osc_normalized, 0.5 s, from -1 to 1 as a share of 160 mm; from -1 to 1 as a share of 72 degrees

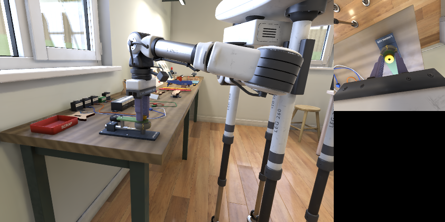R 606 77 73, -1 1 -100, 60 80 0, 31. Base. Camera 673 672 252, -23 -94 -26, -97 24 2

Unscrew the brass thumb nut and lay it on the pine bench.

[0.000, 0.000, 0.000, 0.000, 0.000, 0.000, 1.00, 0.000, 0.000, 0.000]
